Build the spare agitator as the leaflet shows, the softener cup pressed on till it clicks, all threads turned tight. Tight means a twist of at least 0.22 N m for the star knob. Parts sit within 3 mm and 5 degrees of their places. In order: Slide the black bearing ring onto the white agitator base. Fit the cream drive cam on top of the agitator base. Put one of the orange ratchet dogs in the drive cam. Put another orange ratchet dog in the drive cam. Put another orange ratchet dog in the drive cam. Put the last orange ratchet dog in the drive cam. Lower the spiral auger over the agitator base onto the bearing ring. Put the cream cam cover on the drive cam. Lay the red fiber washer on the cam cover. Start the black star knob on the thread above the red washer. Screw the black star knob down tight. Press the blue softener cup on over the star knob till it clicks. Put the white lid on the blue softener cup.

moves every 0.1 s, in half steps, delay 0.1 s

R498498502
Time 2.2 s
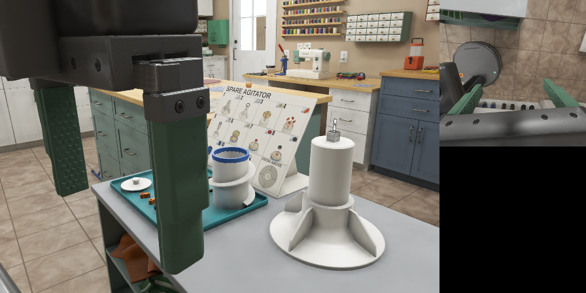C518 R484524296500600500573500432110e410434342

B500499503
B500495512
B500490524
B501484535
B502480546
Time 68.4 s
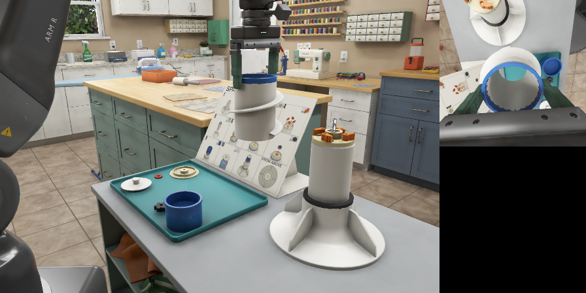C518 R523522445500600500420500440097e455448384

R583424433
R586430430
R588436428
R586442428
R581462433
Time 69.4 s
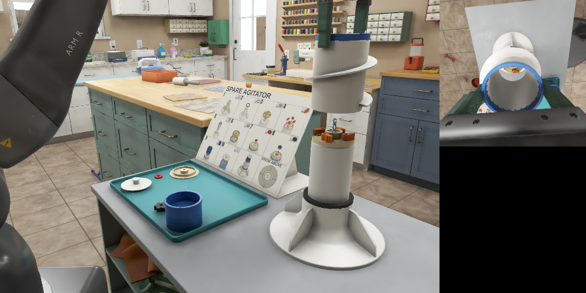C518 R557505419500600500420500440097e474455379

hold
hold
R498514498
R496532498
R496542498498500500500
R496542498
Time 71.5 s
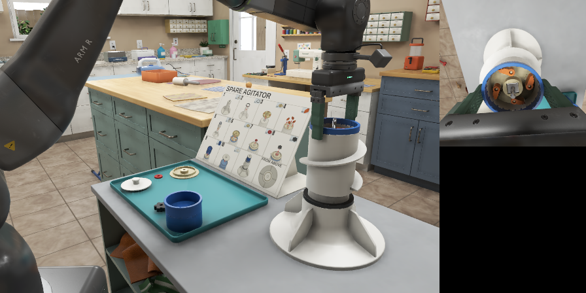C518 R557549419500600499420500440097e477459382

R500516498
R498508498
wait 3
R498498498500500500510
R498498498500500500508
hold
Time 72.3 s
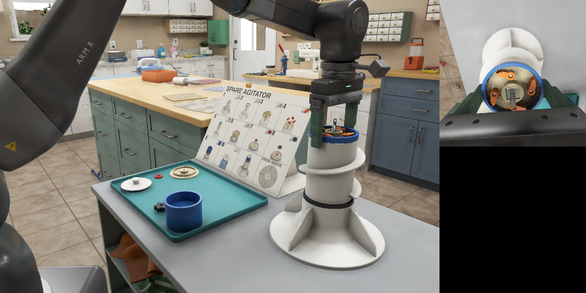C518 R557552419500600499420500440097e478460382

hold
hold
hold
R498488498
R498472498
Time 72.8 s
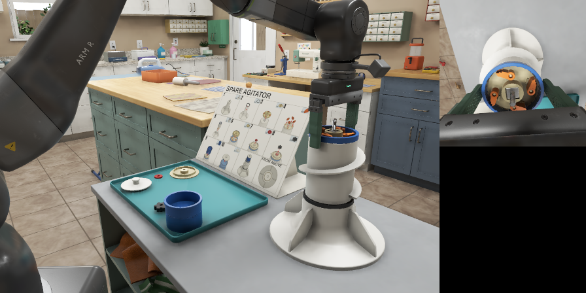C518 R557552419500600499420500440105e478460382

R494454501
R489442509500498500500
R468448529500494500492
R441472559500488500500
R419500581500484500485
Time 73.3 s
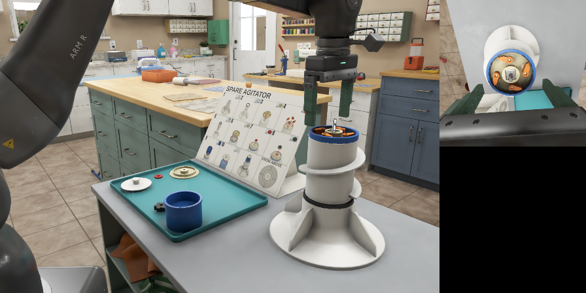C518 R553541423500600499422500438105e475457382

R409522590500482500500
R409538588500482500478
R411546588502484500500
R413550586502484500494
R413552584500482500500
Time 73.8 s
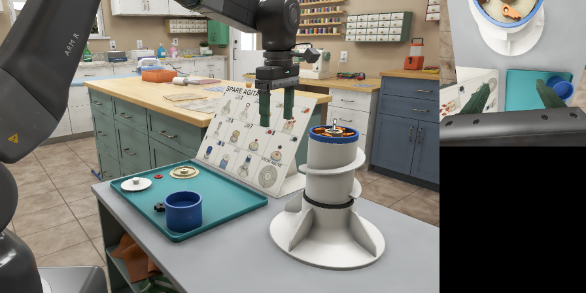C518 R530549447501600500433500426077e464456391

R415554584500482500493
R415556584502484500500
R415558584502484502493
R415558584500484502500
R417558583500484500494
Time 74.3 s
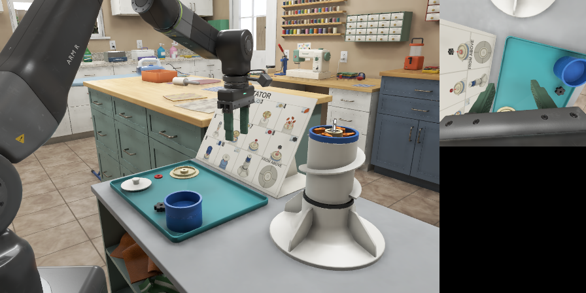C518 R507564470500600499445500416063e456462405

R417558581502484500500
R417560581502484500493
R417560581502484500500
R417562581502484500488
R419562579502484502500
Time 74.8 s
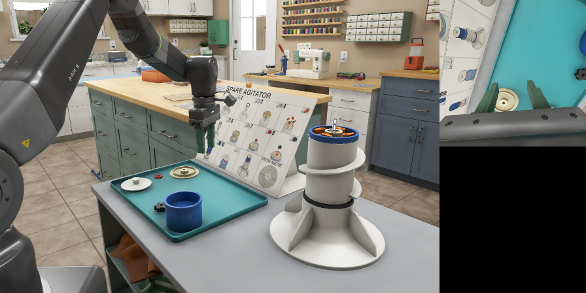C518 R485581493501600500458500409040e446474421

R424562575500486502500
R435556564500488500500
R450548546502490500500
R468534529502494500500
R485520513
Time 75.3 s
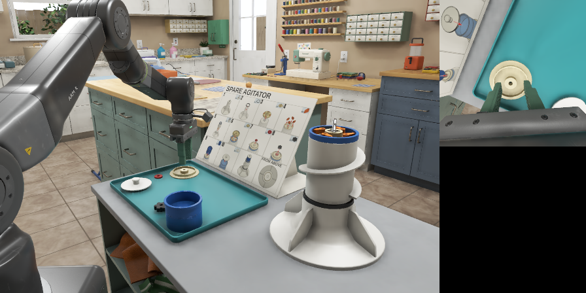C518 R468596510500600500469500405038e438491434

R494508505
hold
hold
hold
R500514498
R500528498
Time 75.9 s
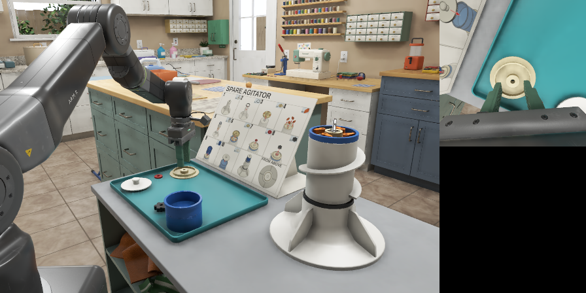C518 R467598511500600500469500405038e437494436

R498532498
R498524498502498500483
R498514498
R500504498500500500500
hold
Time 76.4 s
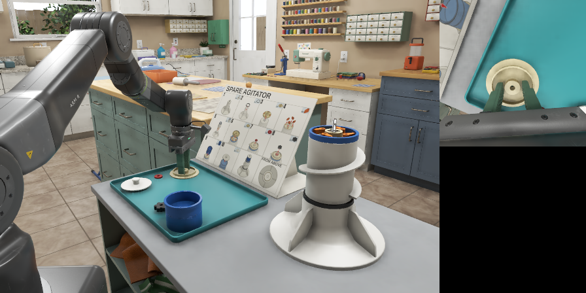C518 R467605511500600500470500405026e437498437

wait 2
R500494498500500500494
R500476496
R505454494
R520428476
R540410456
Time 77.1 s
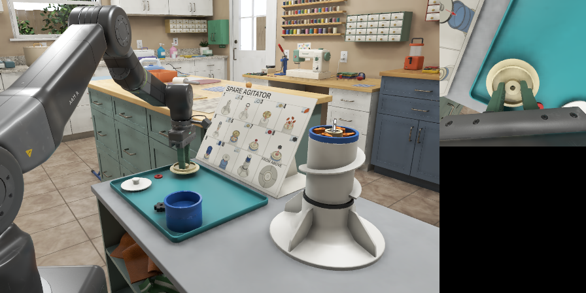C518 R468599510500600500469500405026e437494436

R559404437
R570408426
R577414417
R581420415
R585426412
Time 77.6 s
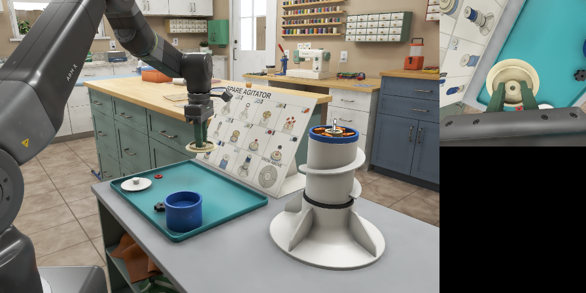C518 R486575492500600501469500405026e444474422

R585428410
R584430408
R586432408
R586436408
R586436408
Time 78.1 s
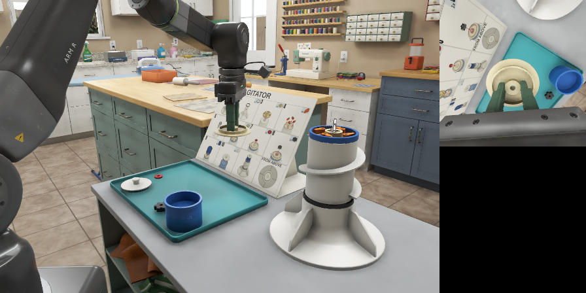C518 R512555466500600501469500405026e455459402

R586438406
R588440406
R590442406
R590444406
R590446404
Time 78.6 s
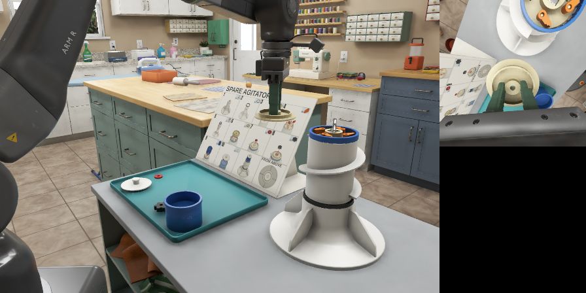C518 R533541444500600500469500405026e462454390

R588450404
R583464411
R572482424
R548502448
R525514470
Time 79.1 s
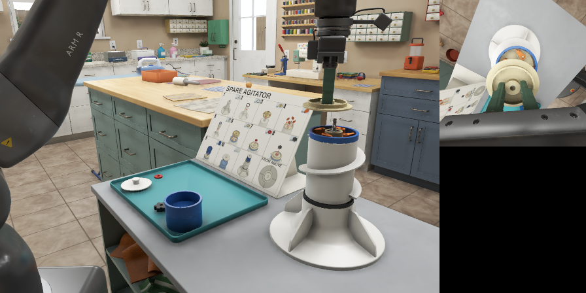C518 R556533420500600500469500405026e474456380

R509512489
hold
R498500498
hold
hold
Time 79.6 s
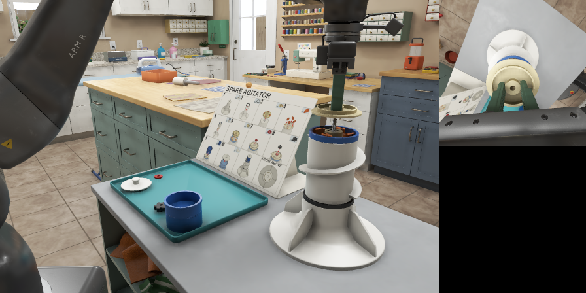C518 R558535419500600500469500405026e475456380

R498502498
R496506498
R496508498
R498508500
R498510498
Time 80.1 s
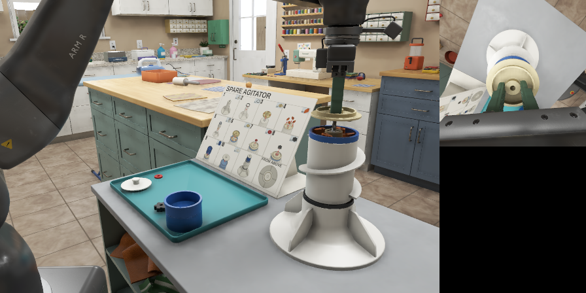C518 R557537419500600500469500405026e476457380

R498510498
R498510498
R498510498
R498510498
R498508498
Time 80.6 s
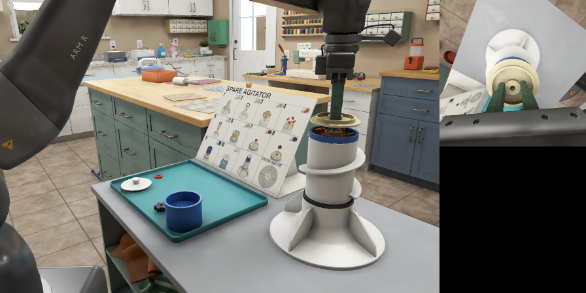C518 R557540419500600500469500405026e476457380

R498508498
R498508498
R498510498
R498510498
R498510498
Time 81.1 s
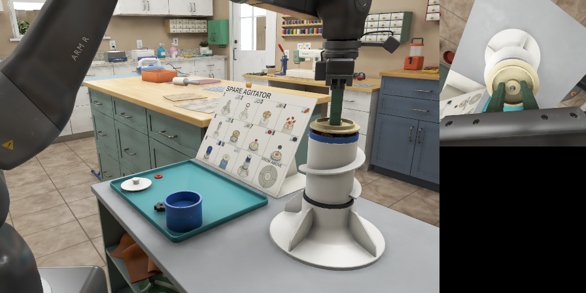C518 R557543419500600500469500405026e476458381

R498508498
R498504498
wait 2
R498498498500500500510
R498498498500500500509
hold
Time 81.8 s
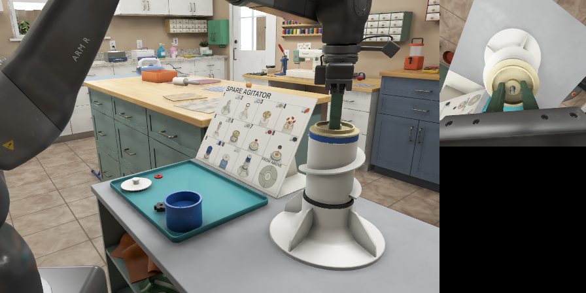C518 R557544419500600500469500405026e477458381

hold
hold
hold
R498488500
R496470500
R477458514500498500500
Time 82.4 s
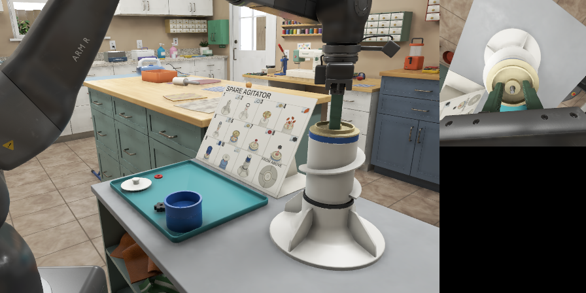C518 R557544419500600500469500405035e477458381

R449462537500496500500
R421480559500494500500
R404508573500494500500
R396530577500494500504
R396542577500494500500
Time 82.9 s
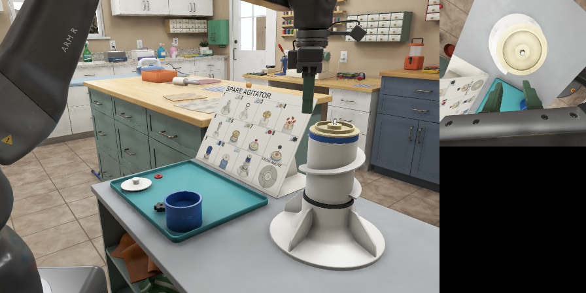C518 R543538430500600500473500404035e467453383

R398546575502492500500
R400550573502492500500
R402552573500494502500
R402556573500494502500
R402558573502494500500
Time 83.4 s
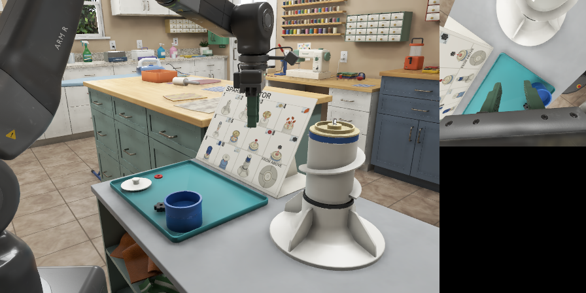C518 R516551451500600500479500402039e456453392

R402558571502494500500
R404558571500494500500
R404558571500492500500
R404560571502492500500
R404560571502494502500
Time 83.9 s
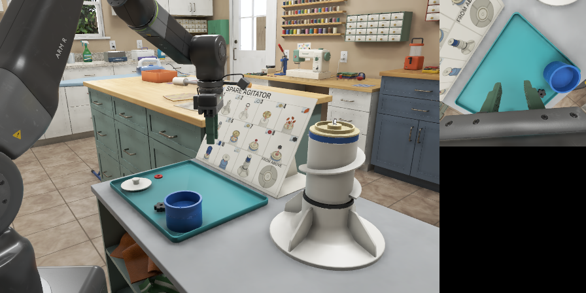C518 R488569472500600500486500401039e444460409

R404560571502494502500
R404560573500494500500
R406562570500494500500
R408564570502494500500
R413562564502494500500
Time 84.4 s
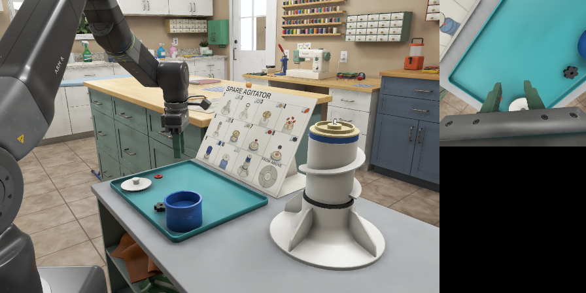C518 R465584490500600499491499400039e435471421

R424558555502494500500
R443548541
R464536525502498502500
R483522514
R494508505
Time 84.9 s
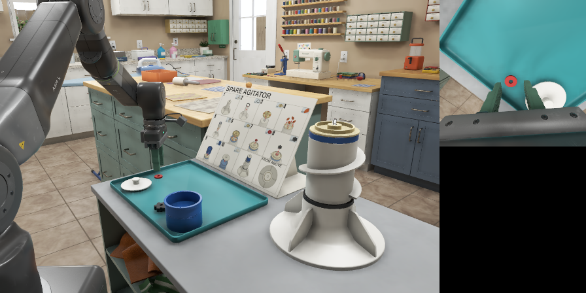C518 R447599503500600500495500400039e426485432

R500500500500500500500
R500496498
hold
R500506498
R500520498
R502528498
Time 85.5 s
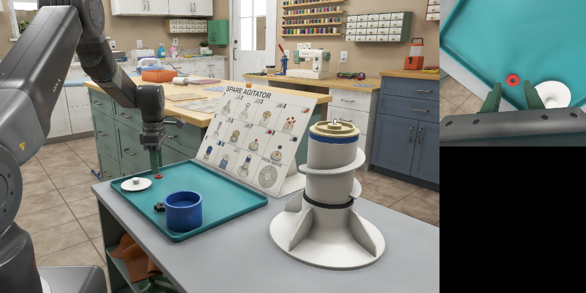C518 R447600504500600500495500400039e425485433

R502528498
R500520498500500500483
hold
hold
hold
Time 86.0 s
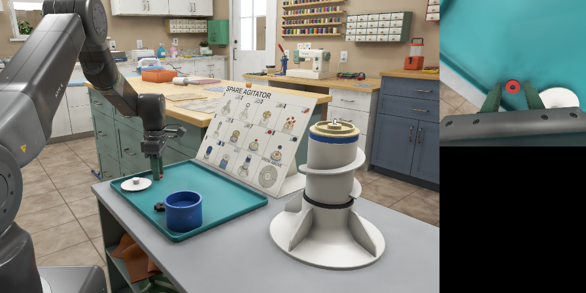C518 R447606504500600500495500400039e426489435

hold
hold
R504490496
R509474491500500500496
R526456478
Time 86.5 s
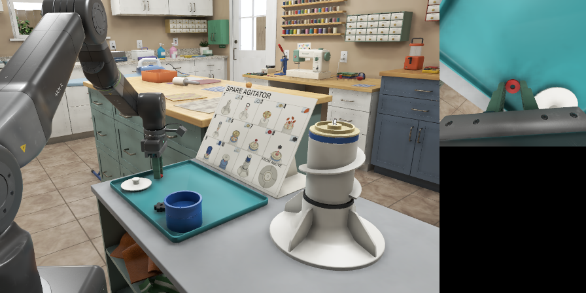C518 R447605503500600500495500400026e426488434

R549444460
R571436444
R585432432
R590430428
R592432426
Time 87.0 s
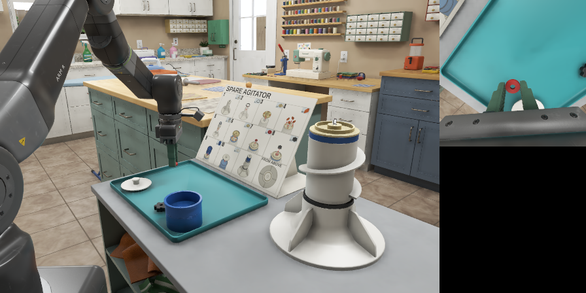C518 R466588489500600501495501400026e436472422

R592432426
R592432428
R592432428
R592434426
R592434426
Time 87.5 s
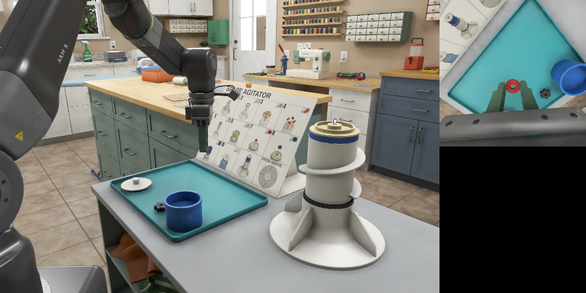C518 R489572471499600500495500400026e445461409

R592434426
R592434428
R592436428
R592436426
R592436426
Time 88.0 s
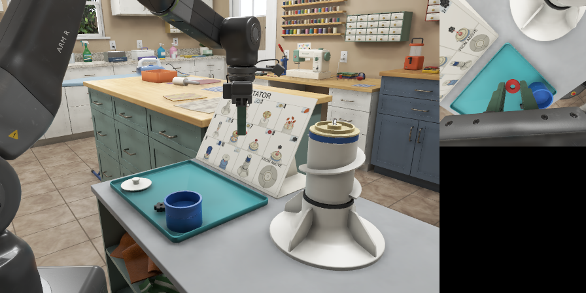C518 R514555452499600500495500400026e455454395

R594438424
R594440426
R596444423
R596448423
R590456426
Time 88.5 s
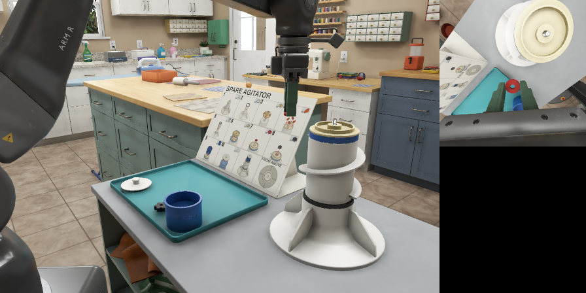C518 R540539432499600500495500400026e465452385

R581468433
R564488448
R539508468
R517514485
hold
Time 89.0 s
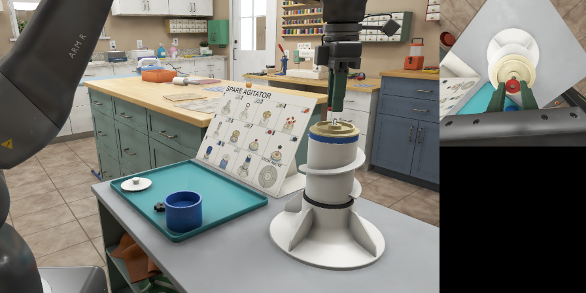C518 R557535419499600500495500400026e475456380

R498500498
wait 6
R496500498
R496506498
R498508498
R498510498
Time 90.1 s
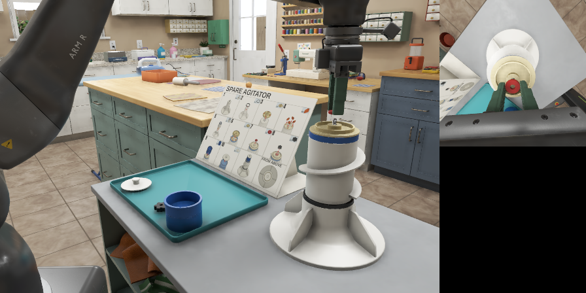C518 R557537419500600500495500400026e476457380

R498510496
R498510498
R498510498
R498510498
R498508498
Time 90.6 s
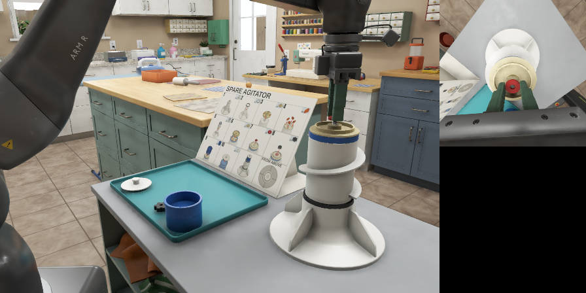C518 R557540419500600500495500400026e476457380

R498508498
R498508498
hold
hold
R498500498502500500510
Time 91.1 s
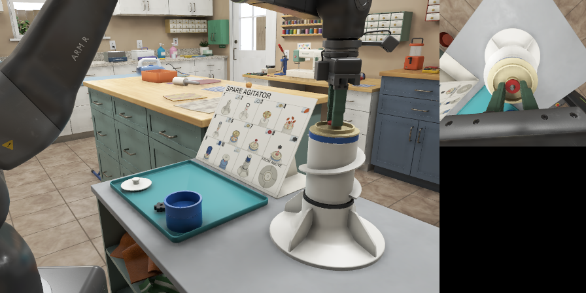C518 R557542419500600500495500400026e476457381

R498500498502500500509
hold
hold
R498494500
R498476500
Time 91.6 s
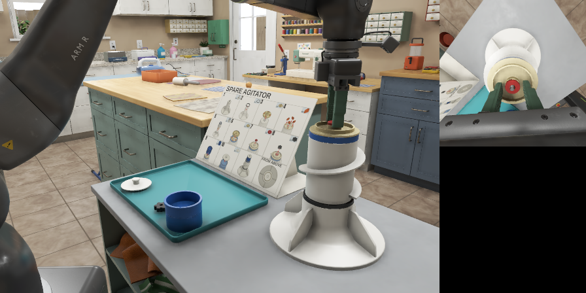C518 R557542419500600501495501400036e476457380

R492456501500498498500
R472434504500490498500
R449424512500482500500
R414446523500470500500
R384480534500460500504
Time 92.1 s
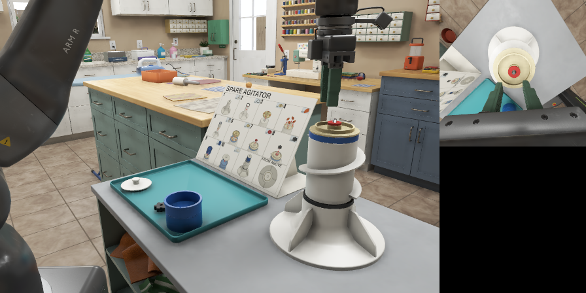C518 R550528421500600501504501400035e467450378

R373510537500456500500
R375530537500456502511
R379544535500456502500
R379550535500458500500
R381556534500458500500
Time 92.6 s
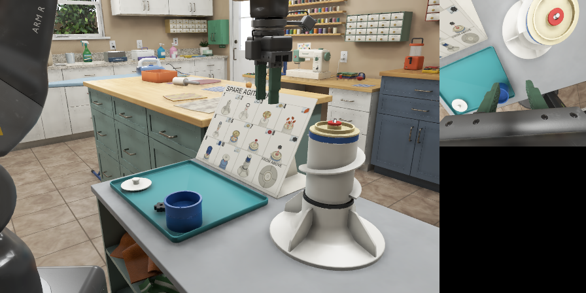C518 R521533430500600501540501408046e452443376

R384560532500458500500
R388564532500460502500
R388568532500462502500
R392574531500462500500
R396580529500464500500
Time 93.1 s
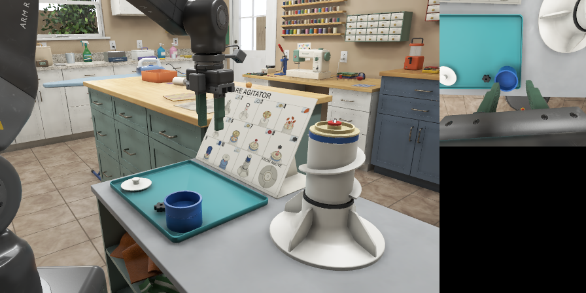C518 R490550439500600500571500429046e440441379

R404588526500466502500
R412596526502468502500
R424604523502472500500
R435610518500478500500
R455606512500484500500
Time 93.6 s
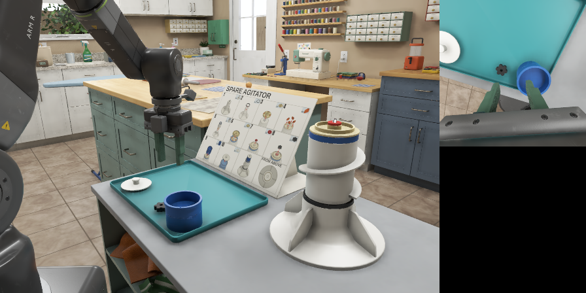C518 R464578447500600500590500456046e433450398

R472594506502490502500
R486568501
R494542499
R498520498
hold
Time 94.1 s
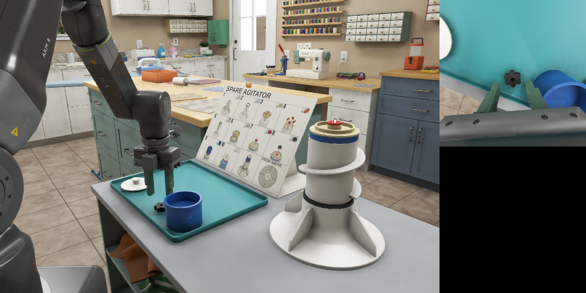C518 R459597448499600500592501462046e434458410

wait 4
R500498498
hold
hold
R500516500500498498500
R500532500
